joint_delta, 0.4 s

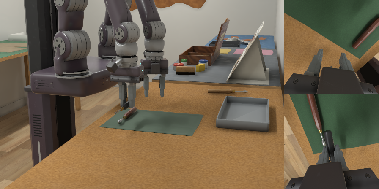R joints 22 3 25 127 -2 25 -110, 302 -293 73, 0 -2 -100, 100 -1 0, 18. L joints -46 28 13 101 1 37 -22, 334 -100 64, -1 -1 -100, -92 -38 1, 46. Torso joints 670. Base. Camera 719 -1432 413, -30 92 -25, 95 31 -1

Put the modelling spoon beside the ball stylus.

R310487511522522483675492 L668483512519489490592500 B500500500
